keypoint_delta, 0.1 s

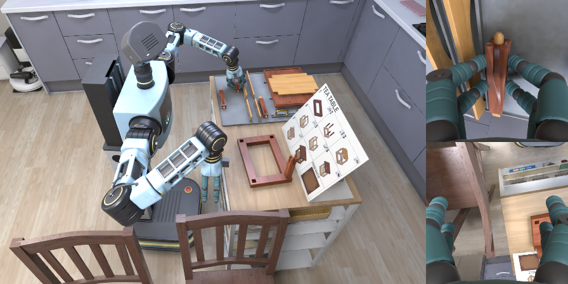R -7 840 562, 0 100 0, 6 0 100, 112, tips 19 -66 131, 19 66 131, -19 66 131, -19 -66 131. L 130 1046 1340, 21 96 16, -97 23 -10, 18, tips 19 17 130, 19 -17 130, -19 -18 131, -19 16 130. Base. Camera 1076, 0 75 66, 100 0 0

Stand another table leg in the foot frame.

R500499500 L500499500514497501484504498t500475488i500536478m500537477r500465478 B500500500
